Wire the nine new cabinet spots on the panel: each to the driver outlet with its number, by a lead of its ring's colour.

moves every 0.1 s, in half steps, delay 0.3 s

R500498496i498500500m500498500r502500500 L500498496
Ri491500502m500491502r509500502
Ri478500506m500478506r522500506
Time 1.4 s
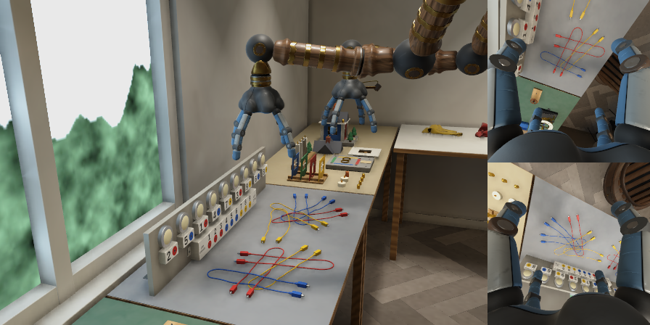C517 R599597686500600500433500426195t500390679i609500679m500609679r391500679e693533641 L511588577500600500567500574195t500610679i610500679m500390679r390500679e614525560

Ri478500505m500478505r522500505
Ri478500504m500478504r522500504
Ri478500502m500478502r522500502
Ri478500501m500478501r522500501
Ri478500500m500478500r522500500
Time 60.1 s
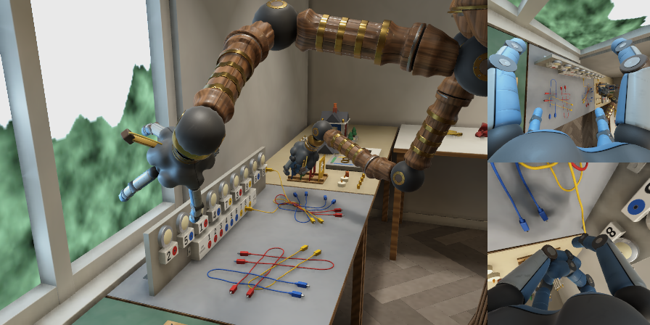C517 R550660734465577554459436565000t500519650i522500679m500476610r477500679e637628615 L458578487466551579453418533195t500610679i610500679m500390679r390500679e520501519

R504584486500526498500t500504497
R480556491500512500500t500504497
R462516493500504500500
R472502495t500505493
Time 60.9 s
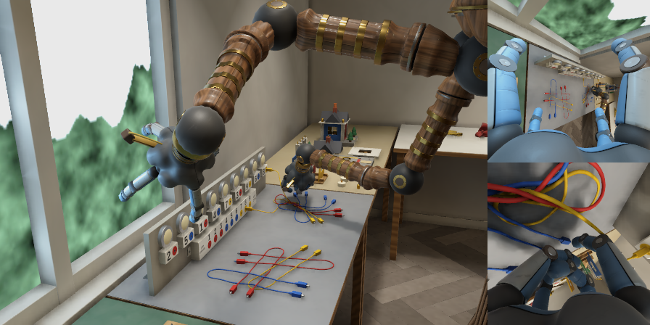C517 R552678727492576564491436576000t500518652i522500679m500476610r477500679e634628610 L458578487466551579453418533195t500610679i610500679m500390679r390500679e520501519

hold
Rt500504496
Rt500504497
Rt500504497
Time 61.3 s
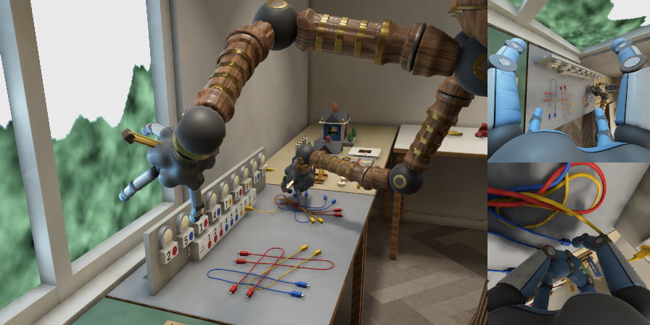C517 R552679727492577564491436576000t500518650i522500679m500476610r477500679e634628610 L458578487466551579453418533195t500610679i610500679m500390679r390500679e520501519

R506502502500496500500t500504497
R508506506500494500500t500504497
R508514506500496500500
R506520504t500505494
R504518502500498500500t500505493
R502510500t500505493
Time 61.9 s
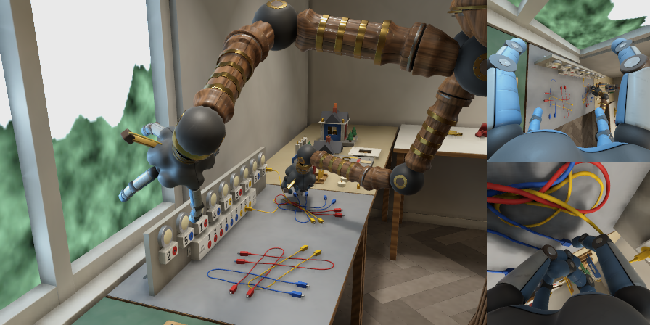C517 R552680728491577564489436576000t500518653i522500679m500476610r477500679e634628610 L458578487466551579453418533195t500610679i610500679m500390679r390500679e520501519

hold
Ri501499500
Rt500504496
hold
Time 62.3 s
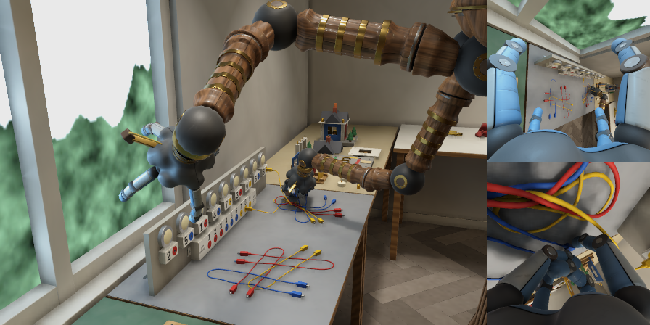C517 R553684729490577563488436576000t500518650i522500679m500476610r477500679e635628610 L458578487466551579453418533195t500610679i610500679m500390679r390500679e520501519

Rt500504497
Rt500504497i501499501r501499500
R502500500t500504497
Rt500504497
Ri502498501r501499500
Rt500505494
Rt500505493r500498500
Ri503498501r499498500
Ri487499496r514499495
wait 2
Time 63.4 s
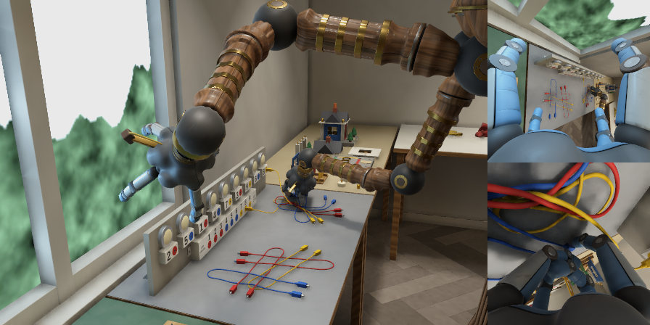C517 R553683728490577563488436576000t500518650i522500679m500476610r478500679e635628610 L458578487466551579453418533195t500610679i610500679m500390679r390500679e520501519

Rt500504496
Rt500504497
Rt500504497
Rt500504497
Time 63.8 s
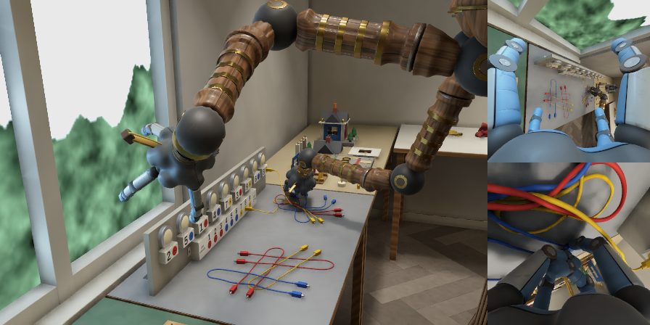C517 R553684728490577563488436576000t500518651i515500678m500476610r486499677e635628610 L458578487466551579453418533195t500610679i610500679m500390679r390500679e520501519

Rt500504497r506501497
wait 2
R502492500
R502482500
R500466500
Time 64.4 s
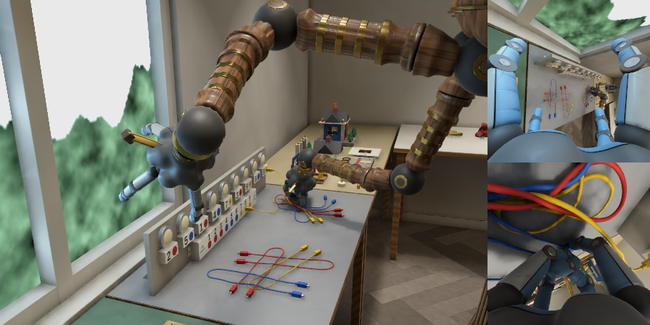C517 R553684728490577563488436576000t500517653i515500678m500476610r486499677e635628610 L458578487466551579453418533195t500610679i610500679m500390679r390500679e520501519

R500458500
R502464500
R502476500
R500486500
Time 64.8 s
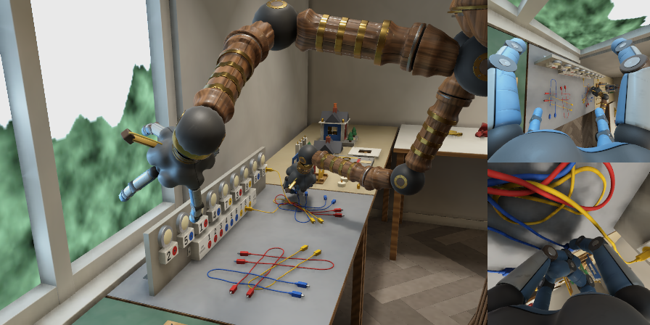C517 R553679729490577563488436576000t500518653i515499678m500476610r486499677e635628610 L458578487466551579453418533195t500610679i610500679m500390679r390500679e520501519

hold
hold
hold
Ri482501488r518501488
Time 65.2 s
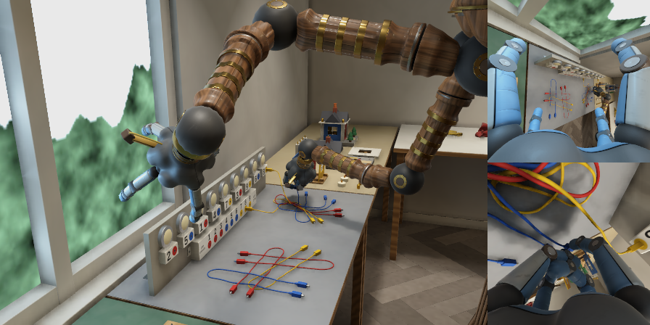C517 R553674729490577563488436576000t500518653i515499678m500476610r487499677e634628611 L458578487466551579453418533195t500610679i610500679m500390679r390500679e520501519

Rt500505493
hold
Rr517500489
Rt500505495i483499490
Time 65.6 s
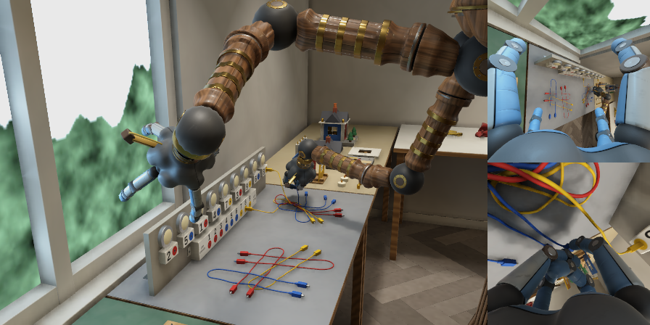C517 R553674729490577563488436576000t500517653i514500677m500476610r487500676e634628611 L458578487466551579453418533195t500610679i610500679m500390679r390500679e520501519

hold
hold
hold
hold
R496488486500496500500
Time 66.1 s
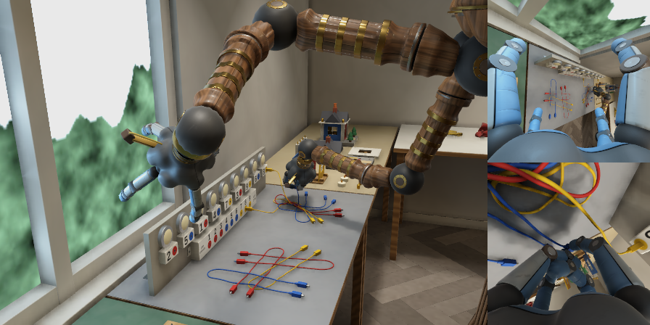C517 R553674729490577563488436576000t500519651i514500677m500476610r488500676e634628611 L458578487466551579453418533195t500610679i610500679m500390679r390500679e520501519

R487478468500488500500
R470482437500476500500
R455494410500466500500
R449498398502462500500
R449498398500462502500
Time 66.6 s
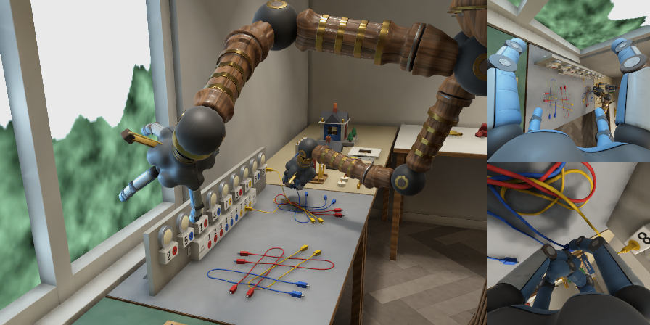C517 R552673726488577563486436575000t500518651i514500677m500476610r488500676e636629609 L458578487466551579453418533195t500610679i610500679m500390679r390500679e520501519

R449500398500460502500
R447500398500460500500
R447500398498460500500
R447498400498460500500
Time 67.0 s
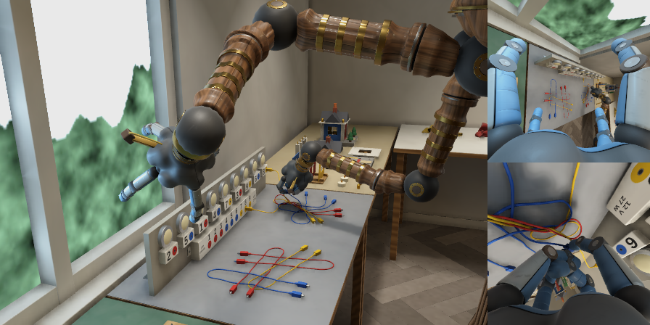C517 R540671703470576557465435568000t500518651i514500677m500476610r488500676e645632602 L458578487466551579453418533195t500610679i610500679m500390679r390500679e520501519

R447500400500460502500
R449500400500462502500
R447498400498460500500
R445500406498462500500
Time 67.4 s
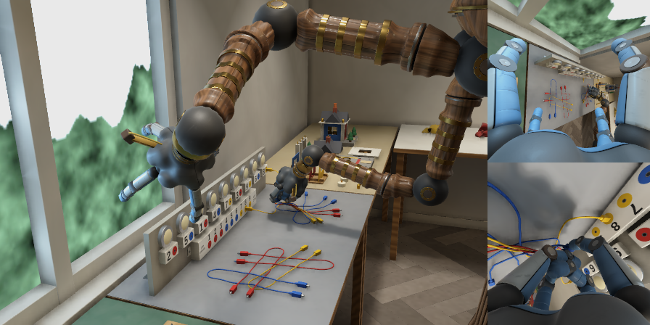C517 R527671680455577546445436554000t500519651i514499677m500476610r488500676e650633598 L458578487466551579453418533195t500610679i610500679m500390679r390500679e520501519

R442518430498468502500
R441532456498478502500
R452528484500488500500
R468518505500496500500
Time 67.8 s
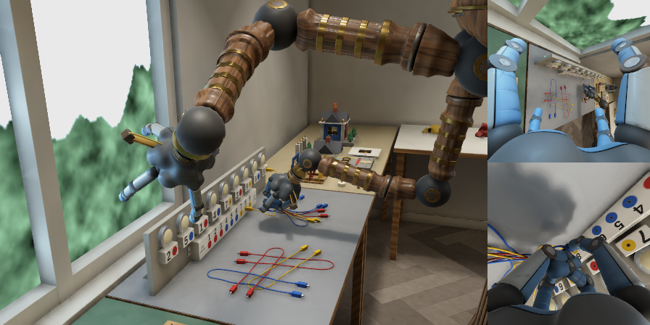C517 R515672657443577531432436535000t500518652i514499677m500476610r488501676e650633596 L458578487466551579453418533195t500610679i610500679m500390679r390500679e520501519

R484506509
R496500506
hold
R500498502
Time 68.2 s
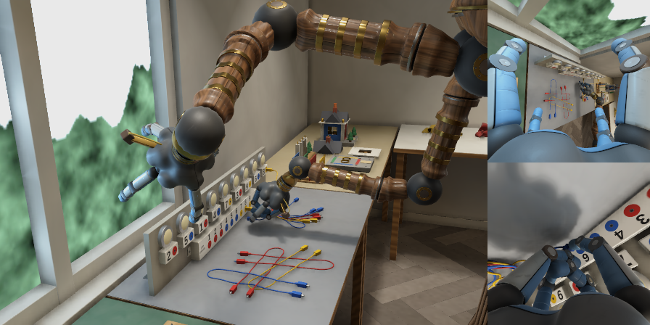C517 R504677651440577525429436528000t500518651i514499677m500476610r488501676e644632598 L458579487466551579453418533195t500610679i610500679m500390679r390500679e520501519

hold
hold
hold
hold
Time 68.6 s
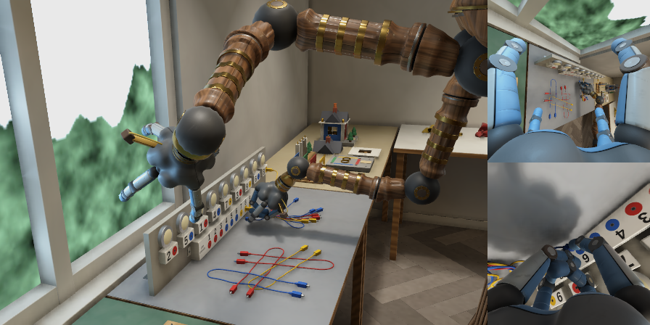C517 R503678653440576524429436528000t500519651i514499677m500476610r488501676e642632598 L458578487466551579453418533195t500610679i610500679m500390679r390500679e520501519

R494496502500512500500
R484494503498522498500
R480496505498516498500
R478498507
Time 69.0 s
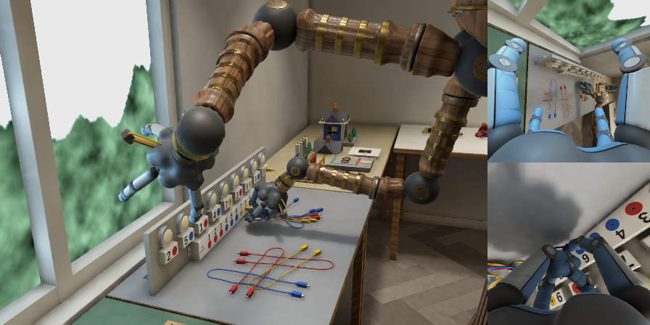C517 R503678653440576524429436528000t500518652i514499677m500476610r488501676e642632598 L458578487466551579453418533195t500610679i610500679m500390679r390500679e520501519

R482498509
R486498508
R488498506
R488500506
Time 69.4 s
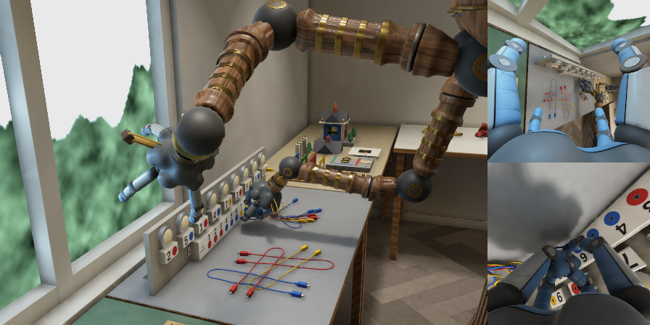C517 R497678654444577530432437536000t500518651i514499677m500476610r488501676e636630599 L458579487466551579453418533195t500610679i610500679m500390679r390500679e520501519

R488498506
R488498506
hold
hold
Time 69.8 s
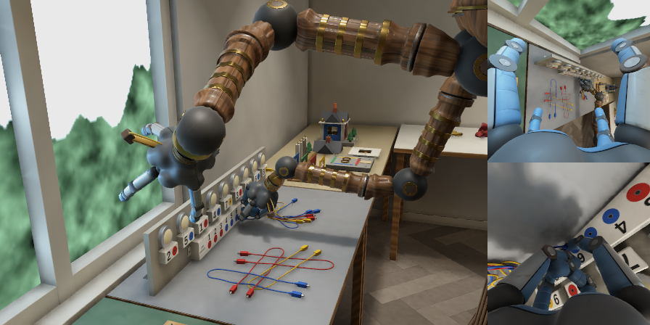C517 R495678655444577530432437536000t500519651i514497677m500476610r488499676e633629600 L458578487466551579453418533195t500610679i610500679m500390679r390500679e520501519

hold
Rt500504497i509500500r491500500
Rt500505494
Rr491500500
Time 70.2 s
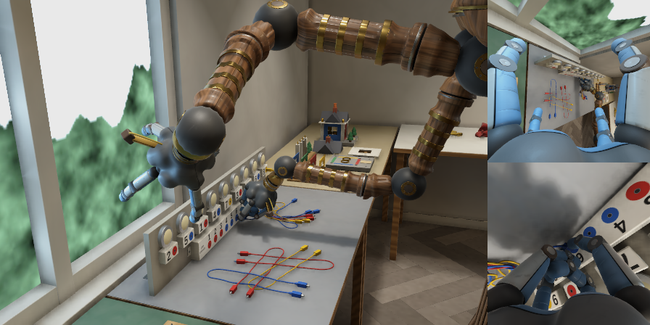C517 R494677656444578530431437536000t500518651i514495677m500476610r488497676e632629600 L458578487466551579453418533195t500610679i610500679m500390679r390500679e520501519

Rt500505494i509500500r491500500
Ri504501500r492501500
R504498500i500503501r497502502
Rt500504496i498504502r502502502
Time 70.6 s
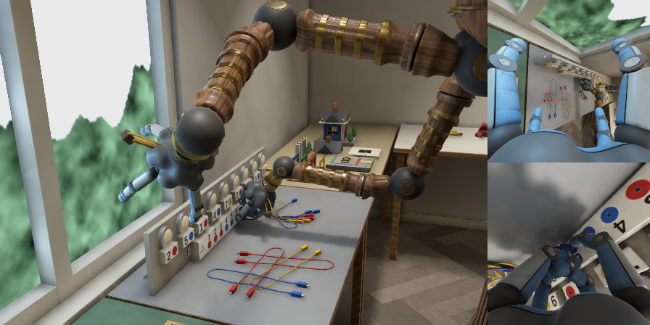C517 R493678656444577530432437536000t500519650i522495677m500476610r479497675e631628600 L458579487466551579453418533195t500610679i610500679m500390679r390500679e520501519

Ri497503502r505502501
Rt500504497i498502501r503501502
hold
Rt500504497
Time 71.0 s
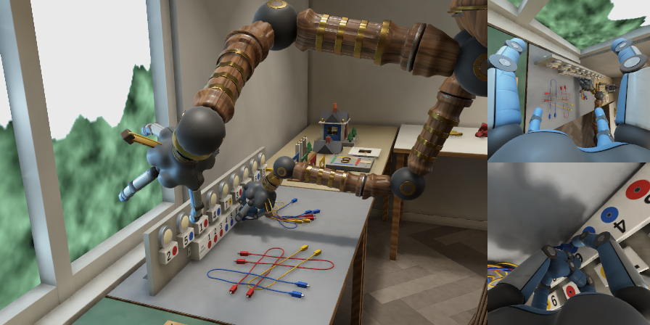C517 R493678656444577530432437536000t500518651i524498678m500476610r475499677e631628600 L458578487466551579453418533195t500610679i610500679m500390679r390500679e520501519

Rt500504497
R504498500500498500500
R512504500500494500500t500505493
R522510501500488502500
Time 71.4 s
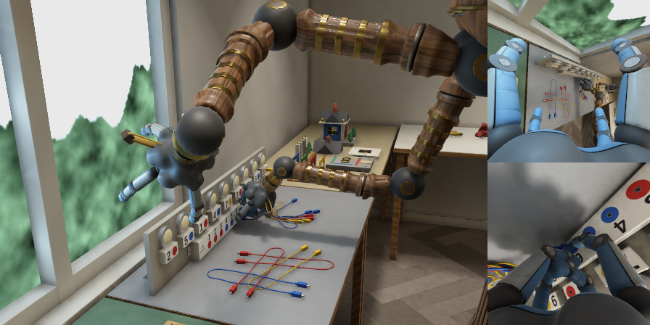C517 R493678656444577530432437536000t500518653i523500678m500476610r477500679e631628600 L458578487466551579453418533195t500610679i610500679m500390679r390500679e520501519

R526510501502486502500
R524508501502488502500
R514506498500492500500
hold
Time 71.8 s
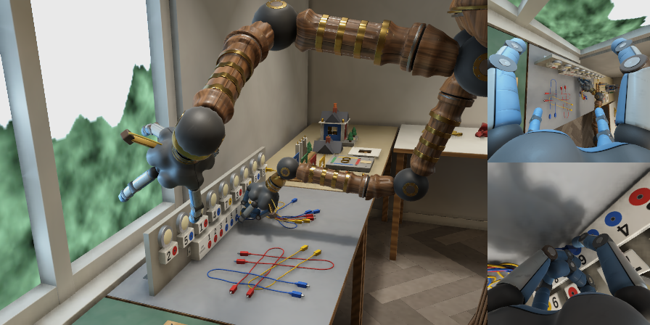C517 R495679656442577527430436533000t500518651i523500678m500476610r477500679e634629600 L458578487466551579453418533195t500610679i610500679m500390679r390500679e520501519

Rt500504496
Rt500504497
Rt500504497i491500499r509500499
Rt500504497i483500491r518500490
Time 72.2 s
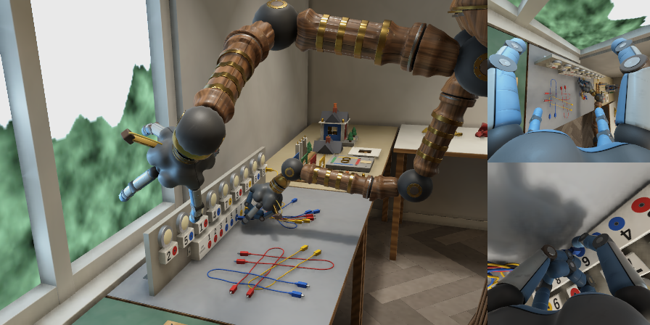C517 R498680655441577524428436528000t500518650i523500678m500476610r477500679e637630600 L458578487466551579453418533195t500610679i610500679m500390679r390500679e520501519

Rt500504498i482500490r519500490
Rt500504496i482500488r518500488
Rt500505493i483501488r517500488
Rr517500488
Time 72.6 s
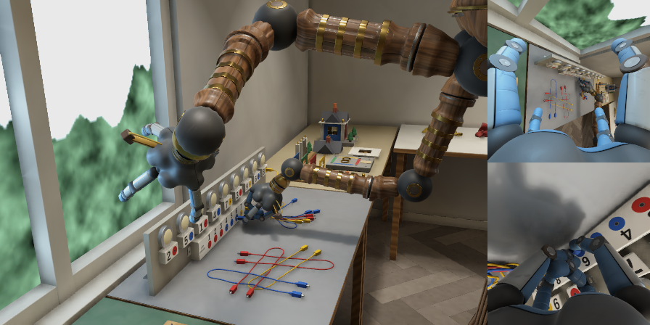C517 R498680656441577524428436528000t500518652i512499674m500476610r488500674e637630600 L458578487466551579453418533195t500610679i610500679m500390679r390500679e520501519

hold
R504498502
Ri483501488
hold
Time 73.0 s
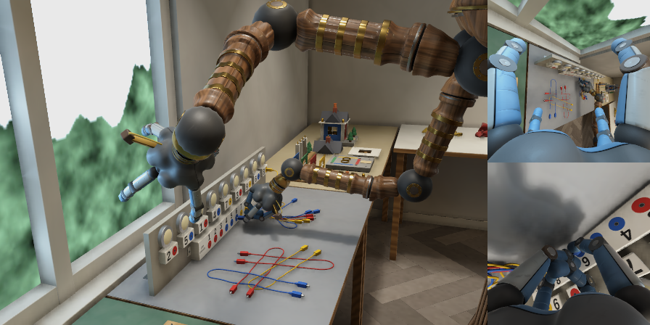C517 R498680655441577524428436528000t500518650i510500673m500476610r490500673e637630600 L458578487466551579453418533195t500610679i610500679m500390679r390500679e520501519

hold
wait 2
R504498502
hold
hold
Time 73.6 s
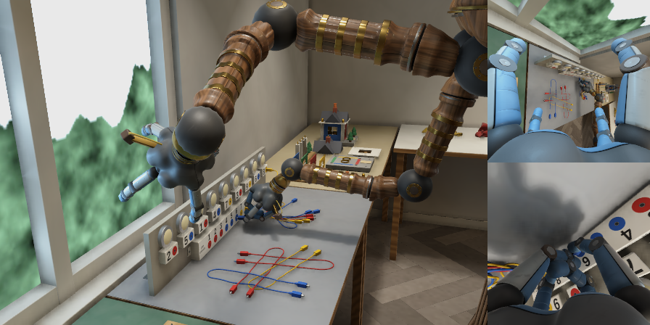C517 R498680656441577524428436528000t500518651i510500673m500476610r490500673e637630600 L458578487466551579453418533195t500610679i610500679m500390679r390500679e520501519

hold
R494494500500502502500
R484492499
R478490505
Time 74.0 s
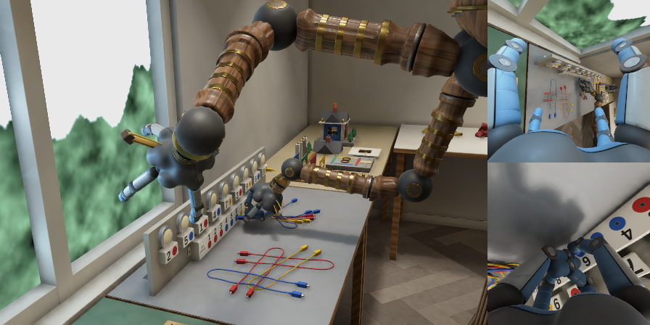C517 R498680656441577524428436528000t500518650i510500673m500476610r490501673e637630600 L458578487466551579453418533195t500610679i610500679m500390679r390500679e520501519

R474492509500500502500
R470492511r516505489
R468492511r517507489
R470492511t500504496
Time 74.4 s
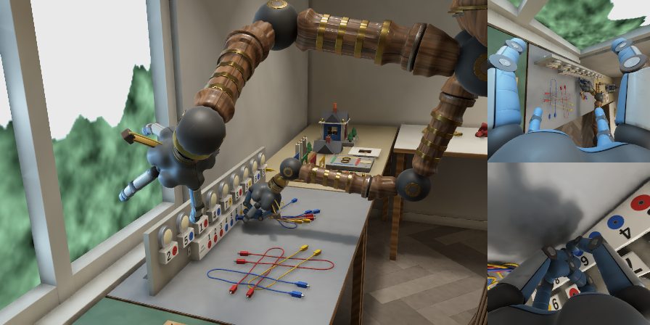C517 R497680656441577524429436528000t500518650i510496672m500476610r490497673e636630601 L458578487466551579453418533195t500610679i610500679m500390679r390500679e520501519

R470496511t500504497
R472498511t500504497
R474498513t500504498
hold
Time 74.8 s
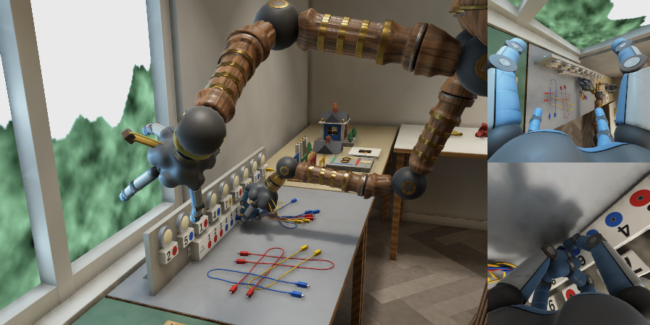C517 R494679657441577524428437529000t500518651i510488671m500476610r490489671e632629602 L458578487466551579453418533195t500610679i610500679m500390679r390500679e520501519

R475494515
R474494513
R476494511
R486496506
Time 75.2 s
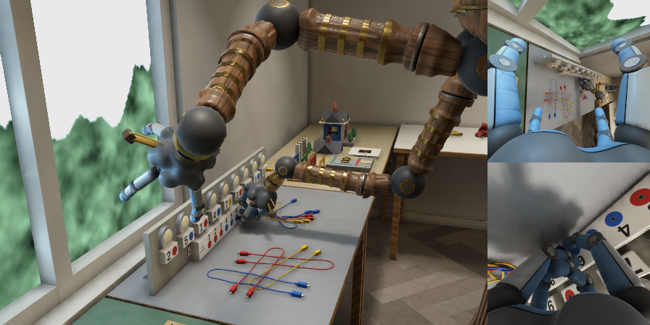C517 R493679657442578524428437529000t500517653i511486670m500476610r491487670e631628602 L458578487466551579453418533195t500610679i610500679m500390679r390500679e520502519

R498498502
R506500498
R510500496
R504498498t500505494
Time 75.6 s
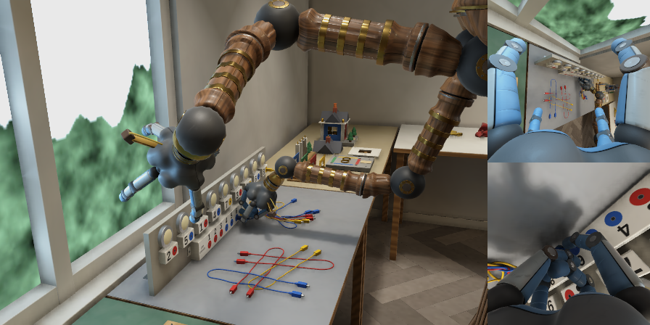C517 R493679657442578524428437529000t500518653i511486671m500476610r491487670e632628602 L458578487466551579453418533195t500610679i610500679m500390679r390500679e520502519

R500496500t500504495i482504488r517504488
Rt500504496r518502488
Rt500504497
Rt500504497i504501499r495501500
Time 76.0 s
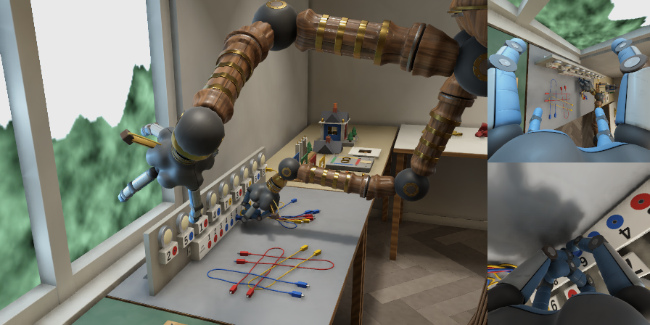C517 R496680656441577524429436529000t500518653i511496672m500476610r491496672e635630601 L458579487466551579453418533195t500610679i610500679m500390679r390500679e520501519

Ri509501500r491501500
Rt500505493
Rt500506492i509501500r491501500
Ri511501503r489501504
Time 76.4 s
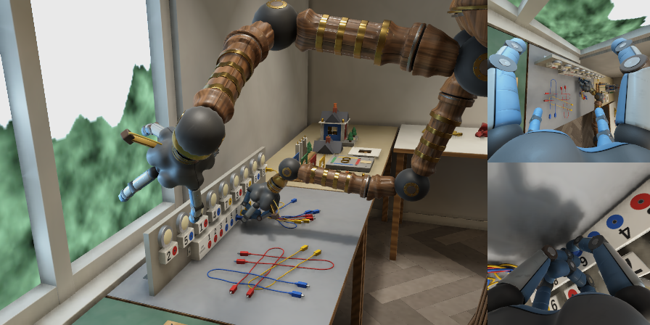C517 R496680656440577524429436529000t500517654i511496672m500476610r490496672e635630601 L458578487466551579453418533195t500610679i610500679m500390679r390500679e520501519

Ri505502505r494501505
Ri498502502r501502503
Rt500504496i495502501r504502502
Ri497501502r502501502
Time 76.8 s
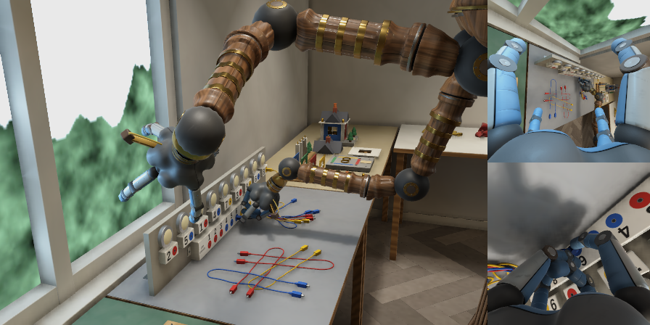C517 R495680656440576524429435528000t500519651i522497672m500476610r479498672e635630601 L458578487466551579453418533195t500610679i610500679m500390679r390500679e520501519

Rt500504497i499501503r499501503
Ri501501503r499500502
Rt500504497
Rt500504497
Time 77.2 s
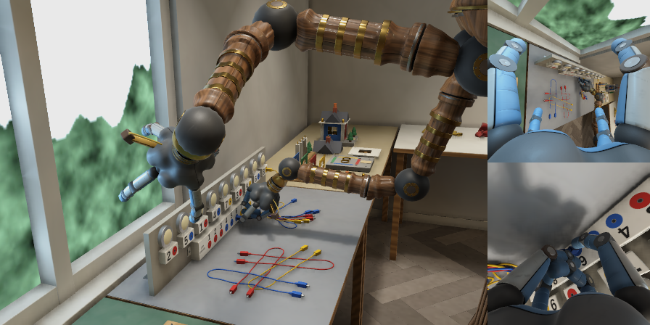C517 R495680656440576524429435528000t500518651i521499676m500476610r479500677e635630601 L458578487466551579453418533195t500610679i610500679m500390679r390500679e520501519

hold
Rt500505493
R502500500
Rt500505493
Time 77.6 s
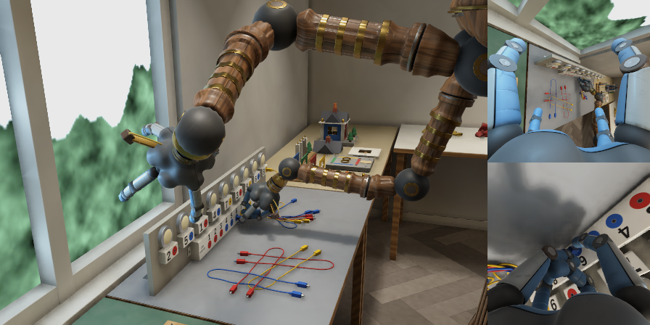C517 R495680656440576524429435528000t500517653i523500679m500476610r477500679e635630601 L458578487466551579453418533195t500610679i610500679m500390679r390500679e520501519

hold
hold
R514480494t500504496
R528462491500502500500
R550452492500510500500t500504497
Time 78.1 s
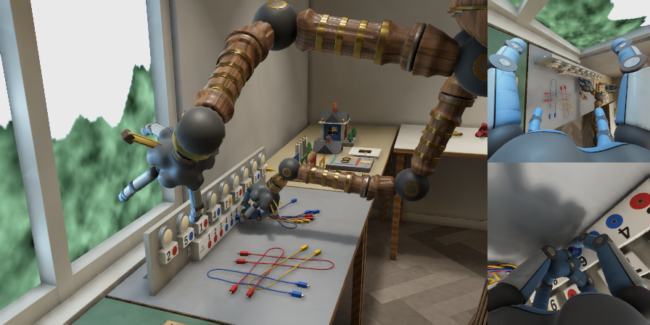C517 R495680656440576524429435528000t500519650i523500679m500476610r477500679e635630601 L458578487466551579453418533195t500610679i610500679m500390679r390500679e520501519

R566452500498520500500t500504497
R561470522500536500500t500504497
R549492546500550500500t500504498
R540502555500556500500t500504496
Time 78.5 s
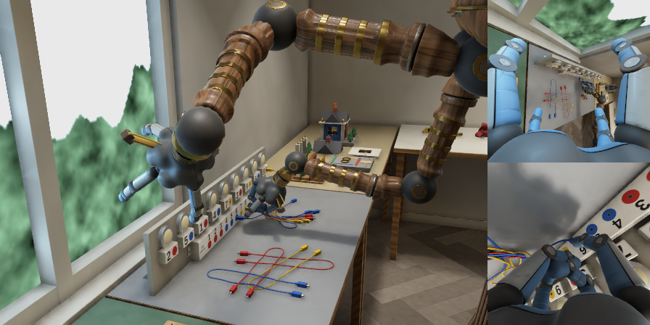C517 R504672655441576527431436532000t500518652i523500679m500476610r477500679e641631599 L458578487466551579453418533195t500610679i610500679m500390679r390500679e520501519

R540504557500556498500t500505493
R540502557500558498500
R540500557500558500500
R542500557500558500500
